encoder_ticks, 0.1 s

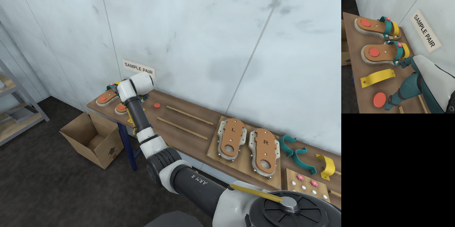R joints 49 -7 75 -14 -83 14, 667 -201 80, -1 1 -100, 97 -23 -1, 96, tips 15 -11 123, 24 104 125, 7 105 125, -10 40 66, -21 39 60. Torso joints 272. Base. Head -30 40. Camera 113 -45 583, 60 -38 -71, -49 -87 5
2605,1972,2900,1883,1105,2203,96,15,-11,123,24,104,125,7,105,125,-10,40,66,-21,39,60,272,0,0,2048,1711,2503

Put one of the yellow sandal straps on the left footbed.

2617,1945,2851,1795,1123,2314,96,15,-10,123,24,104,125,7,105,125,-10,40,66,-21,39,59,272,0,0,2048,1712,2504
